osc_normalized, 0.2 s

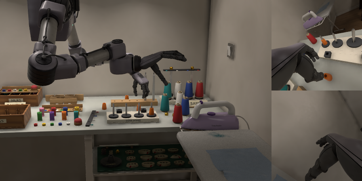R 506 -353 418, 80 -19 -57, 58 4 81, 96, tips 15 -12 123, 26 105 124, 5 106 125, -16 106 122, -40 102 103. L 457 377 111, 0 0 -100, -71 71 0, 46, tips 14 -16 124, 23 -77 126, 5 -77 125, -11 -40 66, -27 -38 59. Base. Camera 213 -1674 704, 10 96 -26, 99 -10 1

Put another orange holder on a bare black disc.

[0.000, 0.000, 0.000, 0.000, 0.000, 0.000, -1.00, 0.000, 0.000, 0.000, 0.000, 0.000, 0.000, 0.000, 0.000, 0.000, 0.000, 0.000, 0.000, 0.000, 0.000, 0.000, -0.027, 0.087, -0.157, 0.000, 0.000, 0.000, 0.04, 0.000, 0.000, 0.000, 0.000, 0.000, 0.000, 0.000, 0.000, 0.000, 0.000, 0.000, 0.000, 0.000, 0.000, 0.000, 0.000, 0.000, 0.000]
